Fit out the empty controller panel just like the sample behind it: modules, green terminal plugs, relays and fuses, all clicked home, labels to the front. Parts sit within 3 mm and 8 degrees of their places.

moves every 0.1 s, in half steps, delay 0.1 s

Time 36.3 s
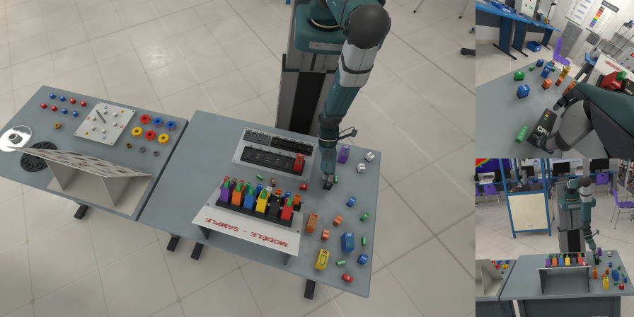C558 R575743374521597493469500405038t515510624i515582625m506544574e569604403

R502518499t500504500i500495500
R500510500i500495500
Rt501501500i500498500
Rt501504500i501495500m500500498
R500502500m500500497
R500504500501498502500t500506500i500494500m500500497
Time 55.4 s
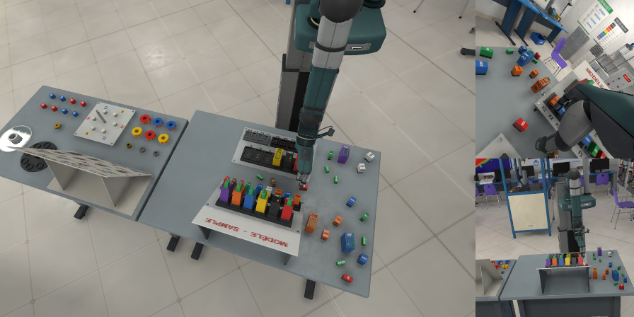C558 R547731368495600499483498401044t515506624i515588625m507543574e552591410

R570498387499492492500
R570500387499494492500
R568502388499496492500
R567504391499496492500m500500501
R568508392499498492500
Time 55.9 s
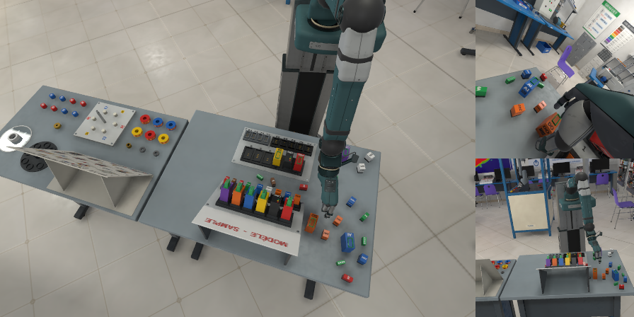C558 R565731338503600499489499401044t515506624i515588625m507543574e564598405

R561512402499500492500
R553516412499502492500
R541522431499502492500
R530526451499502494500
R518526472498502496500
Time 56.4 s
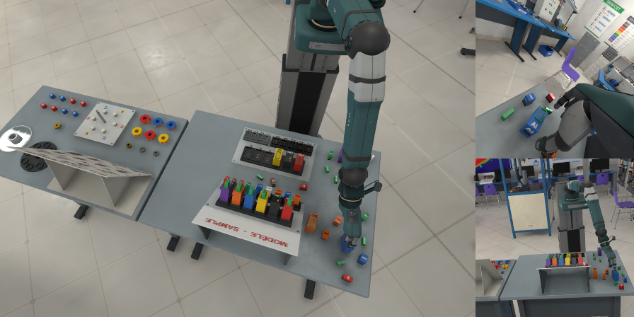C558 R579735316510600500488501401044t515506624i515588625m506543574e572613401

R508524488
R503518497
R501510497
R500506500
hold
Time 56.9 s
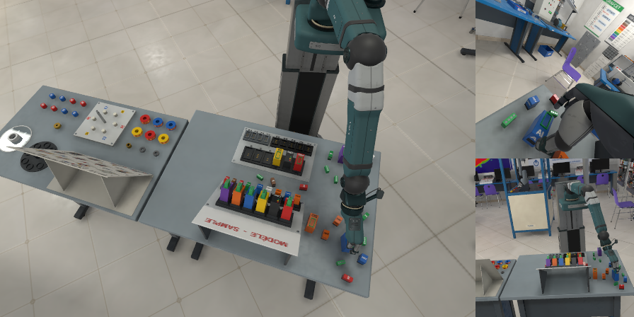C558 R581740313511599499488500401044t515506624i515588625m506543574e573621400

hold
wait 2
R500510500t500504500i500495500
R500522500499502498500
R501528502t500504500i500495500
R503526501500500500500t500504500i500495500
